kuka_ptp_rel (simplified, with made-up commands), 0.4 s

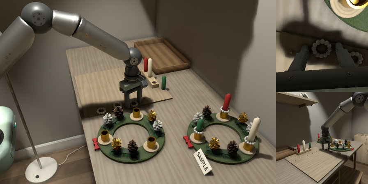R joints -18 48 -20 82 18 53 66, 644 63 909, 0 0 -100, -95 -31 0, 53. Torso joints 539. Camera 387 -767 1572, 26 78 -57, 94 -33 -1

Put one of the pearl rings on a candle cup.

PTP_REL {A1 0.01, A2 0.01, A3 0.01, A4 0.04, A5 0.01, A6 -0.06, A7 -0.03}
GRIP(35.7)
